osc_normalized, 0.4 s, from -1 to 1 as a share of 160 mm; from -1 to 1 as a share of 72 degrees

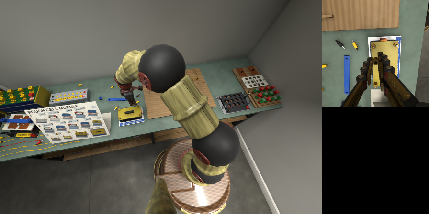R 487 346 156, 0 -1 -100, -99 -11 0, 12. Camera 40 190 942, 45 -5 -89, -9 -100 0

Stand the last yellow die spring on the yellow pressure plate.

[-0.368, 0.531, -0.014, 0.000, 0.000, 0.000, 0.88]
